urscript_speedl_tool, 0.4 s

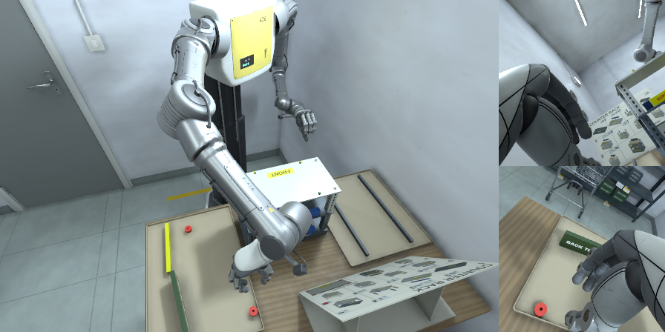R -4 692 260, 11 99 -7, -98 10 -15, 34, tips 14 25 134, 26 75 135, 7 75 135, -11 43 71. L 240 708 901, 17 42 -89, -8 91 41, 19, tips 12 -8 134, 22 -42 120, 5 -43 116, -11 -41 115. Base. Camera 871, -2 71 71, 100 2 0

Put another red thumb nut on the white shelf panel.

speedl(in_tool([0.025, 0.041, 0.156, -0.09, -0.13, -0.69]), a=5) # right
rq_move(172) # right
set_thumb([0.000, 0.000, 0.000]) # right
set_index([0.000, 0.000, 0.000]) # right
set_middle([0.000, 0.000, 0.000]) # right
set_ring([0.000, 0.000, 0.000]) # right
speedl(in_tool([0.000, 0.000, 0.000, 0.00, 0.00, 0.00]), a=5) # left
rq_move(209) # left
set_thumb([0.000, 0.000, 0.000]) # left
set_index([0.000, 0.000, 0.000]) # left
set_middle([0.000, 0.000, 0.000]) # left
set_ring([0.000, 0.000, 0.000]) # left
set_base([0.000, 0.000, 0.000])
